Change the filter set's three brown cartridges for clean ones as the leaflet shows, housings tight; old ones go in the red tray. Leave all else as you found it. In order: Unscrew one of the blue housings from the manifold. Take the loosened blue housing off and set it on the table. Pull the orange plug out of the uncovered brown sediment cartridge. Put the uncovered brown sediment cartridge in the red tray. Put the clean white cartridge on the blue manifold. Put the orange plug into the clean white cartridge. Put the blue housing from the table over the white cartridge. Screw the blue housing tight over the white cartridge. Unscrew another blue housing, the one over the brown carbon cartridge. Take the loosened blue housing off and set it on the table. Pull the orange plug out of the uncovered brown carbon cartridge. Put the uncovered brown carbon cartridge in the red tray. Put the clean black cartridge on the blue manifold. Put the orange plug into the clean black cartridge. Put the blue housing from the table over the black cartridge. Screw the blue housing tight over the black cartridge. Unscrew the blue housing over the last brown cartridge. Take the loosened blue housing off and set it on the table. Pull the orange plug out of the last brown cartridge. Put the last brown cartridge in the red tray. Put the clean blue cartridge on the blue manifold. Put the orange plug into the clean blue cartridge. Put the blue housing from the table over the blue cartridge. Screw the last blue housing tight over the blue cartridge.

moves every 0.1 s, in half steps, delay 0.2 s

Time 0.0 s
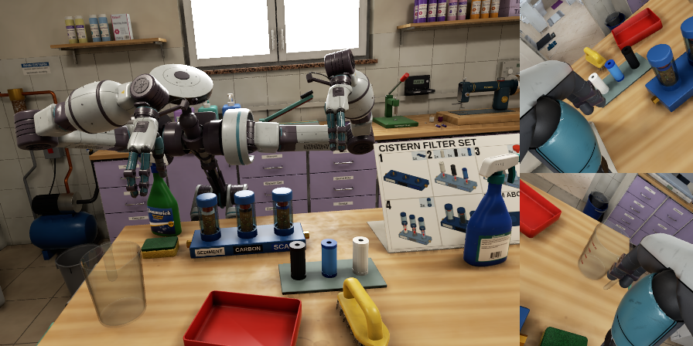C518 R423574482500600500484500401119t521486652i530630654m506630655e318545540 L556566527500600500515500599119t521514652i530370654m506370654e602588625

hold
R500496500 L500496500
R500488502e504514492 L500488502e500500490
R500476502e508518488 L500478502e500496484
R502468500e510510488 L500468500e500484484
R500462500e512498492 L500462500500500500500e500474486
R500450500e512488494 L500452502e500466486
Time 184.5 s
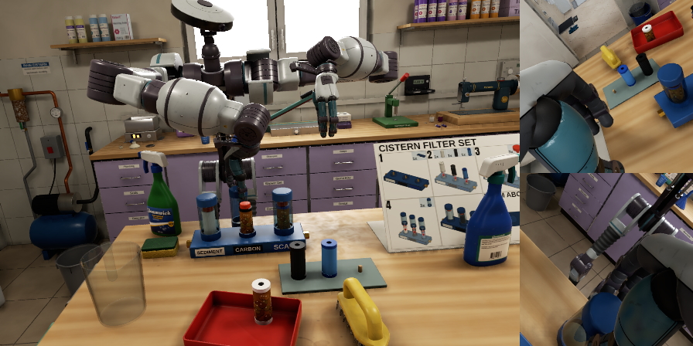C518 R478597512500600501466499594049t521524653i530594655m505592654e392511520 L547557526500600500498500600046t521475653i530409655m506409654e627519635

hold
hold
hold
hold
R498500500
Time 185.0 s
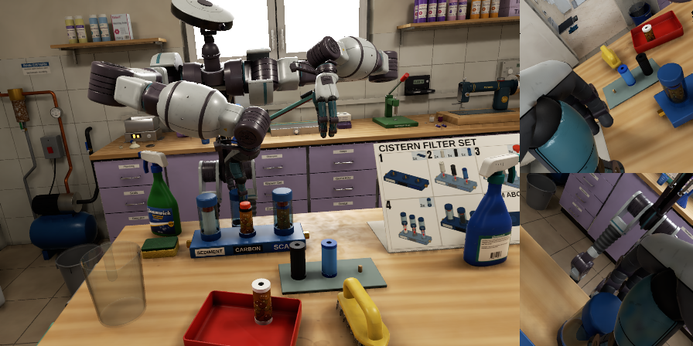C518 R478599512500600500466500594049t521524653i530594655m505592654e393512520 L547557526500600500498500600046t521475653i530409655m506409654e627519635

R498500498
hold
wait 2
R500502500
R498506500
R498508502
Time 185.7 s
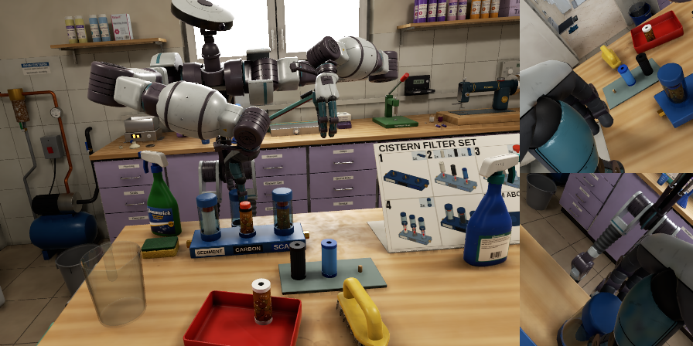C518 R478599512500600500466500594049t521524653i530594655m505592654e392512520 L547557526500600500498500600046t521475653i530409655m506409654e627519635

R500498500
hold
hold
hold
hold
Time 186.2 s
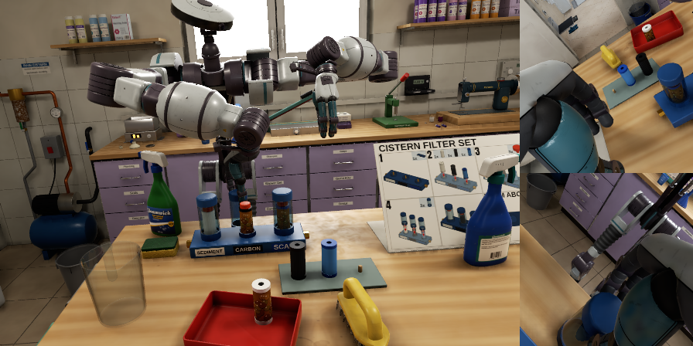C518 R478599512500600500466500594049t521524653i530594655m505592654e392513520 L547557526500600500498500600046t521475653i530409655m506409654e627519635

hold
Rt502516498i499491499m501494499
R500500500t501505500i500497500m500498500
R500500500500502500500t500499500i500501500m500501500
hold
Ri500501500m500501500
R500496500t500500499m500501500
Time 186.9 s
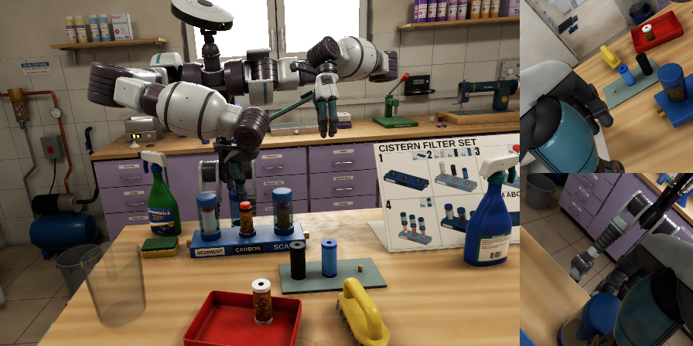C518 R478599512500600500467500594052t522522653i530596655m505593654e392513520 L547557526500600500498500600046t521475653i530409655m506409654e627519635

R500478500t500497500i500503500m500503500
R500456496500498500500t500493500i500506500m500507500
R506436480504498498500e504472502
R511430460510500494500t500497500i500503500m501504500e514474502
R517448430512502494500i500499500m501501500e532494499
R522474410512500496500e554514497
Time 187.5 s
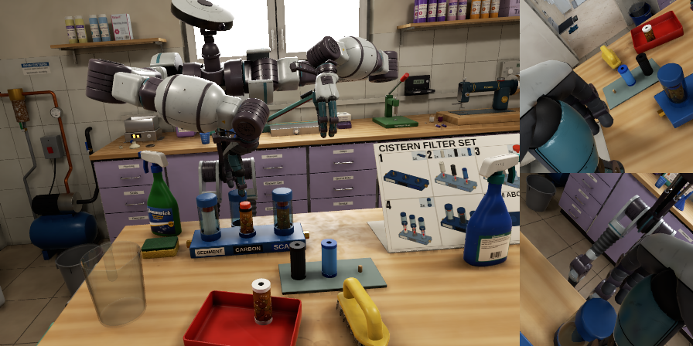C518 R478591511500600501466499594064t521516653i530601655m505599654e392509521 L547557526500600500498500600046t521475653i530409655m506409654e627519635

R524494410508500498500e564522497
R523496422e560514501
R517494440e550506503
R511498458e540504503
R506502478
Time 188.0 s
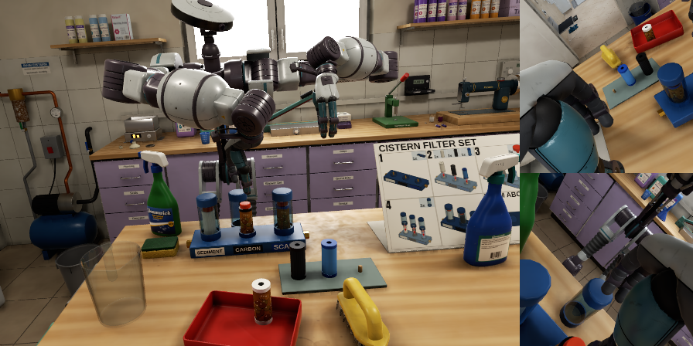C518 R484583489504599510467492594065t521515653i530601655m506600654e407511520 L547557525500600500498500600046t521475653i530409655m506409654e627519635

R502502490
hold
hold
R498520500t500502500i500498500m500498500
R496538500t500506500i500495500m500495500
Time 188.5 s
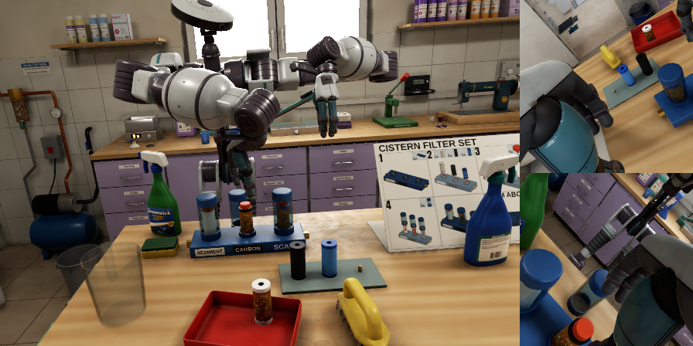C518 R485583485504599509467492594065t521515653i530601655m506600654e410512521 L547557526500600500498500600046t521475653i530409655m506409654e627519635

R496550498t500509500i500492500m500492500
R498546496t500510500i500495500m500495500e502518502
R498542500t500503500i500494500m500495500
R500530502t500503500i500495500m500495500
R500516502t500500499i500498500m500499500
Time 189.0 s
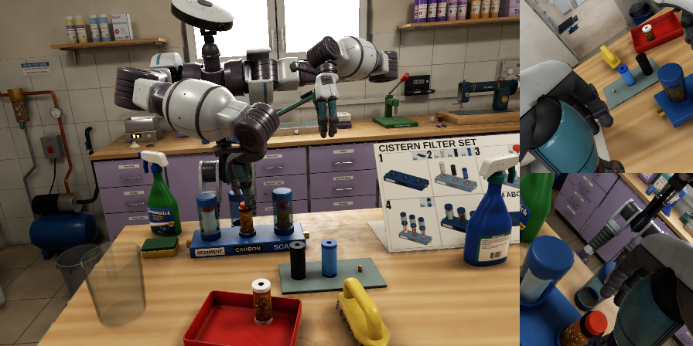C518 R484592484504599509467493594049t521524653i530594655m506593654e411517520 L547557526500600500498500600046t521475653i530409655m506409654e627519635

R500504500t500508499i500494499m500498500
Rt500501500i500499500
Rt500503500i500496499m500497499
Rt500498501i500499500m500499500
Rt500502500i500495500m500496500
